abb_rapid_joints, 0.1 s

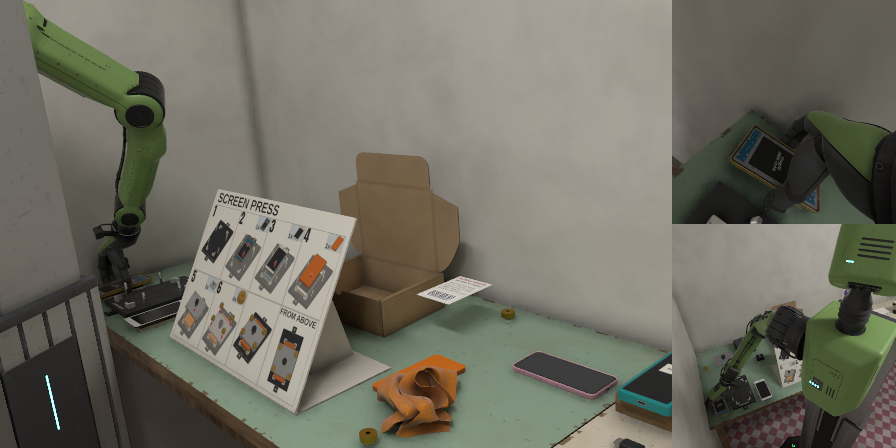R joints -42 46 74 -2 61, 188 -515 22, 1 -1 -100, 94 -35 1, 78, tips 15 0 124, 24 94 125, 6 94 125, -10 40 66. Torso joints 860. Base. Camera -997 624 528, 45 -86 -26, -89 -44 -10
MoveAbsJ [-41.7,46.0,74.1,-1.7,61.0], vmax, fine, tool0;
g_MoveTo 78.0;
Set_thumb [14.9,0.5,124.1];
Set_index [23.5,93.5,125.2];
Set_middle [6.0,93.5,125.3];
Set_ring [-10.1,40.0,66.3];
Set_torso [860.1];
Set_base [0.0,0.0,0.0];

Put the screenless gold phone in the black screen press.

MoveAbsJ [-41.7,46.0,74.1,-1.6,61.1], vmax, fine, tool0;
g_MoveTo 66.4;
Set_thumb [14.9,6.5,124.1];
Set_index [23.6,85.0,125.2];
Set_middle [6.0,85.5,125.3];
